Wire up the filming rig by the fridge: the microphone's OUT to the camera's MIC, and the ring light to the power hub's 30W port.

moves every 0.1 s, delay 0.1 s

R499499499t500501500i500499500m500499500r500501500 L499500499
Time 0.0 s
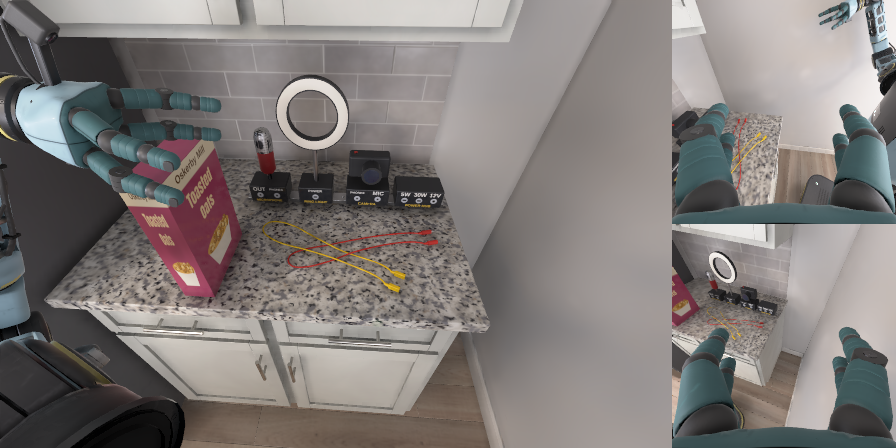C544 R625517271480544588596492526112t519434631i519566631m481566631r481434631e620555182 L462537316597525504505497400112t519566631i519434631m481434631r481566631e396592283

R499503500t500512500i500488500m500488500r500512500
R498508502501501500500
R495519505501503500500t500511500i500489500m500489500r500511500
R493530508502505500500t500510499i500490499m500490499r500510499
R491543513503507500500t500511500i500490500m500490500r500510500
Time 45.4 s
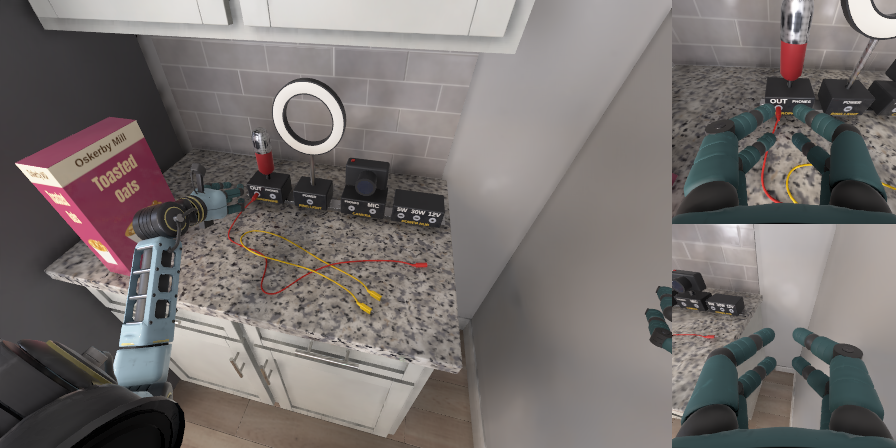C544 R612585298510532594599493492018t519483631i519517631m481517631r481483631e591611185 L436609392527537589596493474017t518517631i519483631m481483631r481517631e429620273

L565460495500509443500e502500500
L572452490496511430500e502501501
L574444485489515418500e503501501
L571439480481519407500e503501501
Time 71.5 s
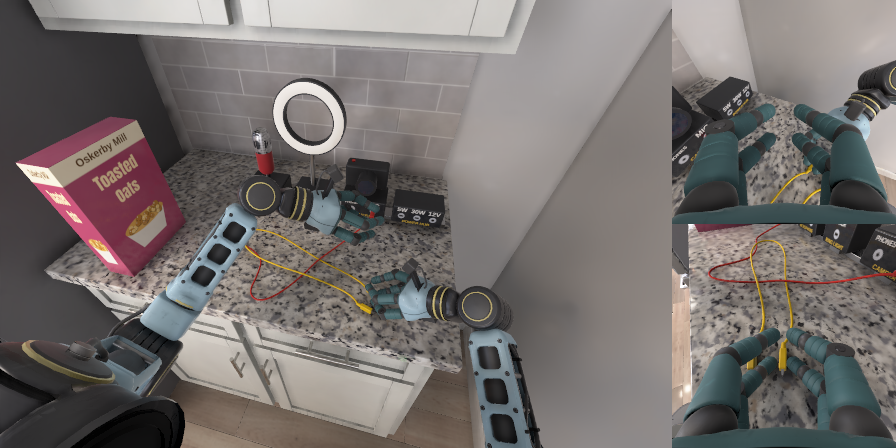C544 R522634336433553552561500579004t519489631i519510631m481510631r481484632e556620233 L517597352590540516517500401018t518518631i519483631m481483631r481517631e426612291

Rt500504500i500495500m500495500
Rt500504500r500508499
Rt500501500i500497499m500497499r500506498
R500502500t500504498i500493496m500492496r500511495
Rt500502498i500495497m500495497r500509496
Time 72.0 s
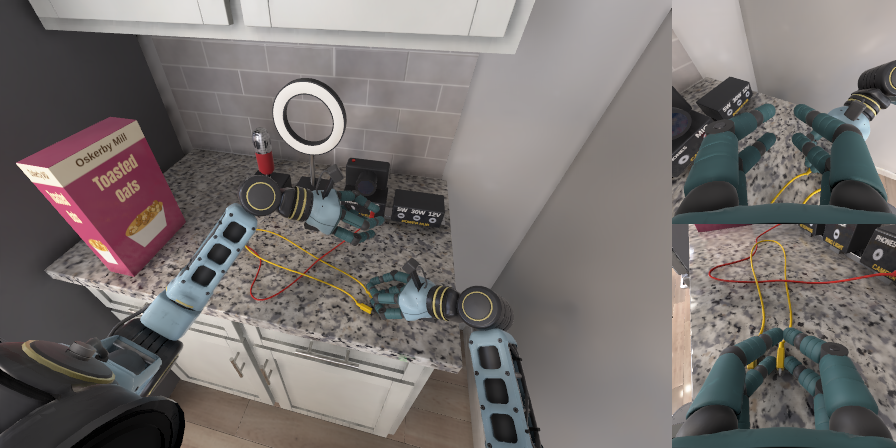C544 R522634336433553552561500579000t519493631i519506632m481507632r481484633e556620233 L517597352590540516517500401018t518518631i519483631m481483631r481517631e426612291

Ri500496498
hold
R501501500
R501499500
R501493500
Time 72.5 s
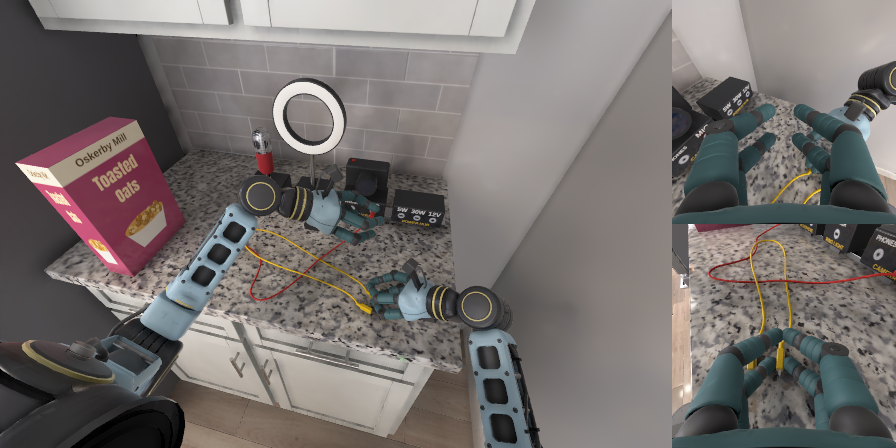C544 R522634336433553552561500579000t519492630i519505631m481506631r481485632e556620233 L517597352590540516517500401018t518518631i519483631m481483631r481517631e426612291

R501486500
R502475501502499499500
R503466503504498499500r500507498
R506459508508497498500
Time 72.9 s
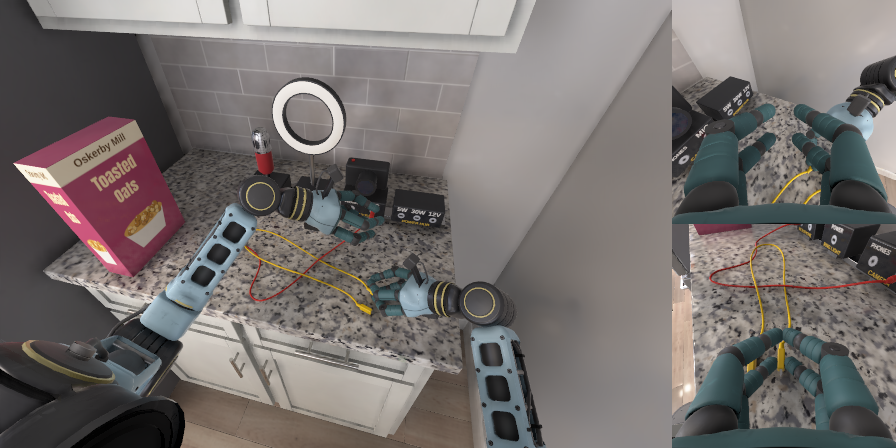C544 R522630336433553552561499579000t519492630i519505631m481507631r481486631e556620233 L517597352590540516517500401018t518518631i519483631m481483631r481517631e426612290

R510456515512495497500
R514455521517493496500
R517456525520492495500t500501499i500497498
R519459527523491495500
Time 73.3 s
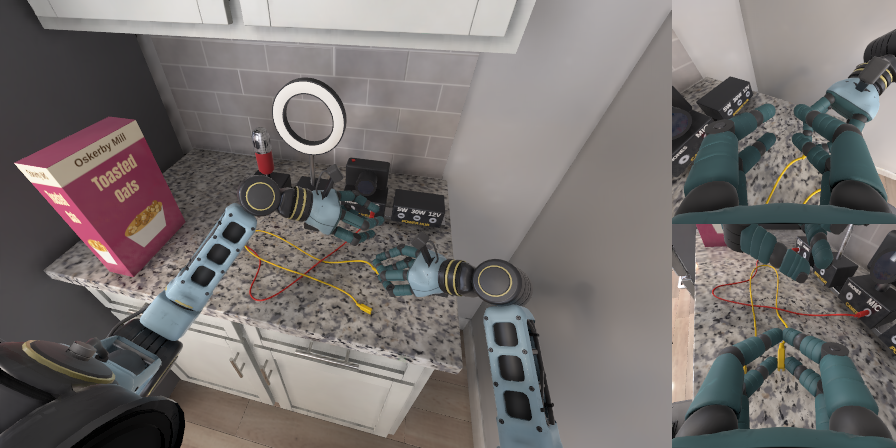C544 R525617341432549555556487582000t519492630i519505631m481507631r481486631e559617238 L517597352590540516517500401018t518518631i519483631m481483631r481517631e426612290

R519461526524491494500
R518465524525490494500
R518469522525490494500t500502500
R517473519525490494500i500497499
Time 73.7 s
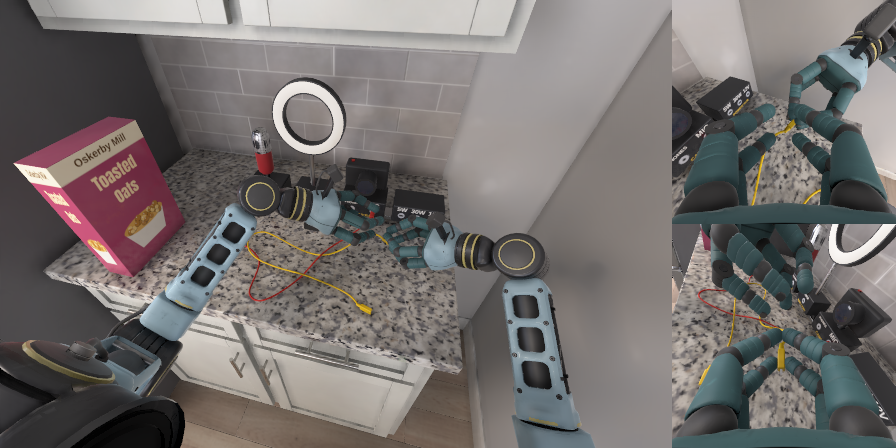C544 R531604350428537559545461580000t519492630i519505630m481507631r481486631e565611247 L517597352590540516517500401018t518518631i519483631m481483631r481517631e426612290

R516476517525490494500t500503500
R516480514525490494500
R515483512525490494500t500502499
R514487509525490494500
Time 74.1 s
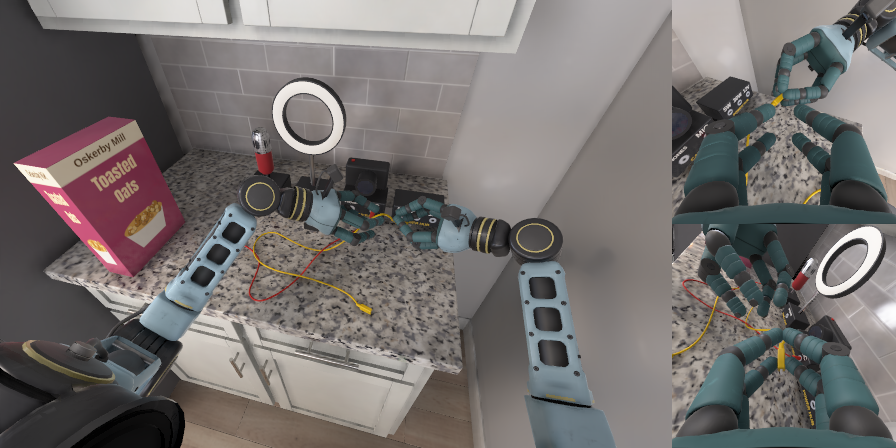C544 R536597356424527559533439572000t519493631i519506630m481507631r481486631e568607251 L517597352590540516517500401018t518518631i519483631m481483631r481517631e426612290

R513491507525491494500
R512495504525491494500
R512498502525491494500
R511501499525490494500
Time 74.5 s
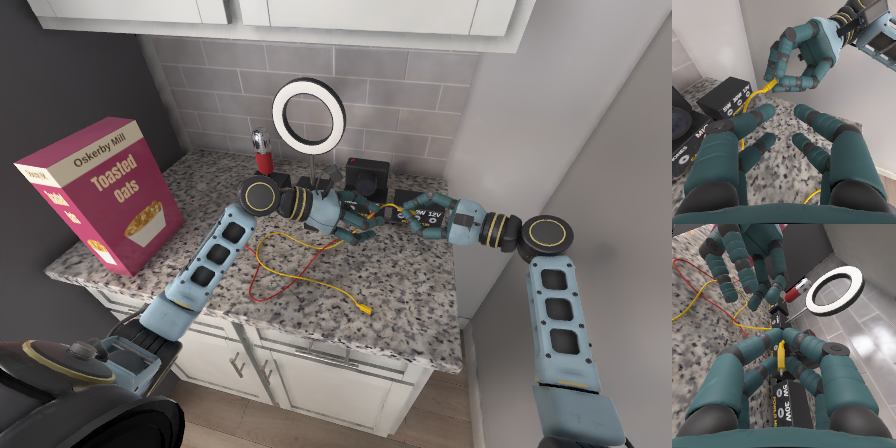C544 R539595358419517556523420556000t519492630i519506630m481507631r481486631e569604253 L517597352590540516517500401018t518518631i519483631m481483631r481517631e426612290

R510505497525490494500
R509509494525490494500 L502500499
R508512492525490494500 L505500499
R507516489525490494500 L510501500
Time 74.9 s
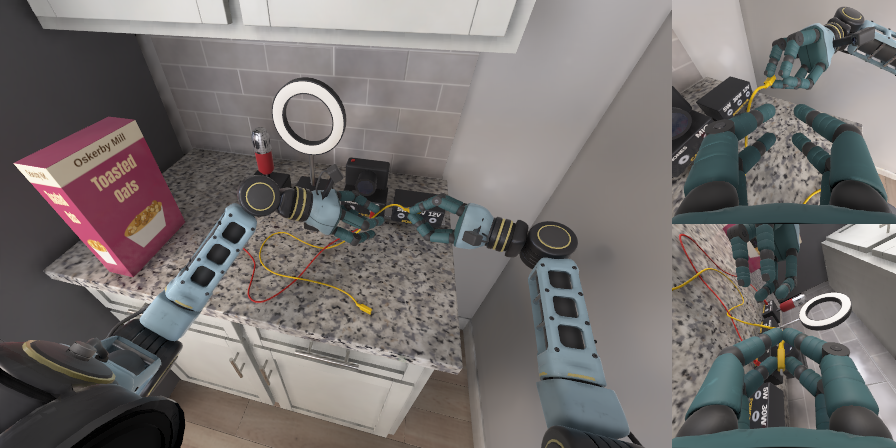C544 R542597357415509551513409538000t519492630i519506630m481507631r481486631e570602255 L517597352590540516517500401018t518518631i519483631m481483631r481517631e426612290

R506519487525490493500 L516501501
R506521485523491494500 L523502502500501500500
R505522485521491494500 L528503502
R504519486517493495500 L530503503
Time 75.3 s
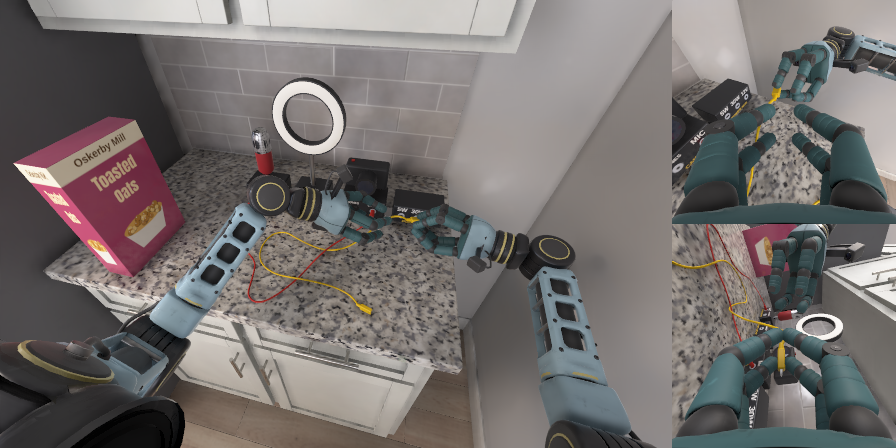C544 R544603353410502543504401512000t519492630i519506630m481507631r481486631e571601256 L523598353590540515517500401018t518518631i519483631m481483631r481517631e430612292

R503515488514494496500 L529503502501500500500
R502509491 L524503502
L518501501
L512501500
